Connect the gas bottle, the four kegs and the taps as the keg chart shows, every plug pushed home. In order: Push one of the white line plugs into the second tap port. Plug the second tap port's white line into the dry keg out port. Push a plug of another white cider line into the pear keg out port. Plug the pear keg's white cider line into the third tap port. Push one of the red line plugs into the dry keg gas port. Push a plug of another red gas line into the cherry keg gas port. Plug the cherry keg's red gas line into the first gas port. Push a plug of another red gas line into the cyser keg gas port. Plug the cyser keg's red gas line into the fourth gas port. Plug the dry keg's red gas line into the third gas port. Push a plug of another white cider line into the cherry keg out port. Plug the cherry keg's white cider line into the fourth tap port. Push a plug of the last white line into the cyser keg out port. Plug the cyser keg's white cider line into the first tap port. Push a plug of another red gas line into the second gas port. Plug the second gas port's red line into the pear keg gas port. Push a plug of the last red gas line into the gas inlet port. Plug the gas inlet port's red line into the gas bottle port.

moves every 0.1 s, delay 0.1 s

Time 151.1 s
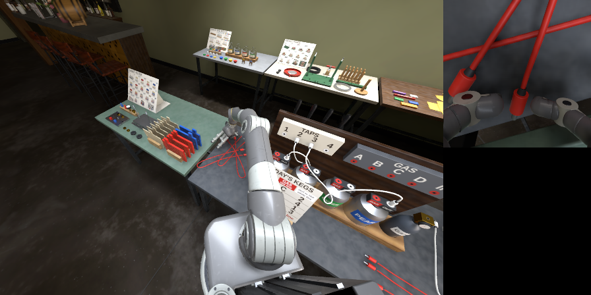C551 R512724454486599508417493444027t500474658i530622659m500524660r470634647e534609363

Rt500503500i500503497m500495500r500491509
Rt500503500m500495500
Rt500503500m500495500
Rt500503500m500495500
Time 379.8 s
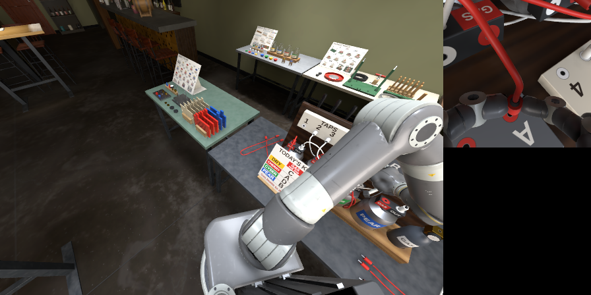C551 R671654340516553583443436552011t500479658i530608670m500513660r470595676e588553306

R509499509497501503500
R511500511497500503500
R511500510498501502500
R508500507
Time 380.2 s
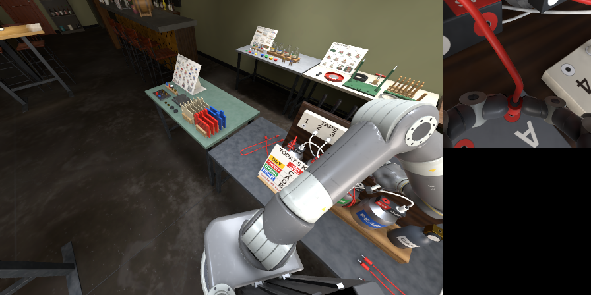C551 R675654343514557581446436555011t500479658i530608670m500513660r470595676e589554307

R505499505
R504500504
R504500504
R504500504
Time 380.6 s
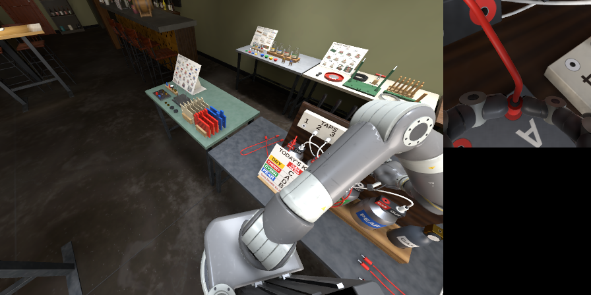C551 R677654346515557581447436555011t500479658i530608670m500513660r470595676e589556309

R504500503
R504499504
R504500504
R503500504
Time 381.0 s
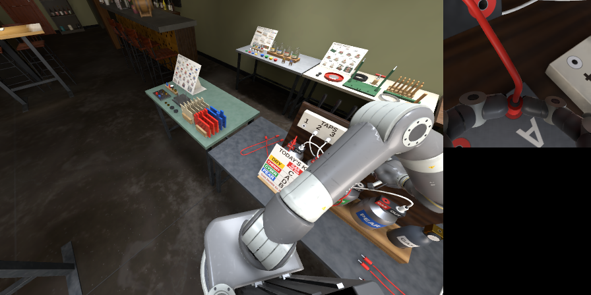C551 R679654347515557581447436555011t500479658i530608670m500513660r470595676e590557309

hold
hold
hold
R503499503
R505499504
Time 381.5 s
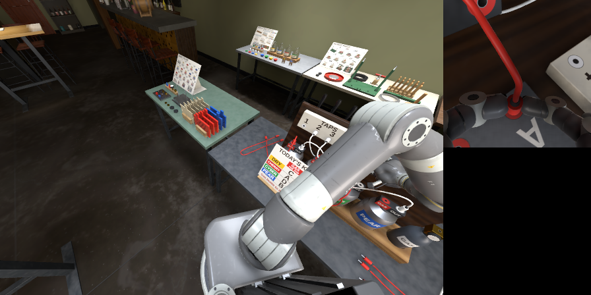C551 R679654347515557581447436555011t500479658i530608670m500513660r470595676e591557309

R506500505
R507500506
R507499507500500500500
R508499507
